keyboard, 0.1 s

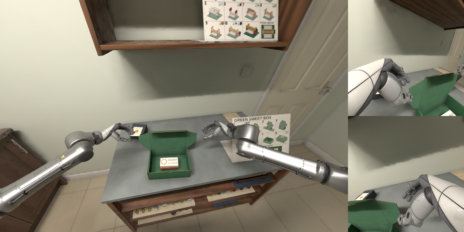R 186 495 509, -76 64 10, 11 -2 99, 42, tips 13 14 134, 25 73 135, 6 73 135, -11 73 131. L -245 479 466, 73 67 14, -4 25 -97, 28, tips 15 -28 134, 25 -72 135, 6 -73 135, -11 -73 132. Base. Camera 716, 0 59 81, 100 0 0

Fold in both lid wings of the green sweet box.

R> x10 thumb 0 4 0 L> a2 f3 w4 k3 q3 l1
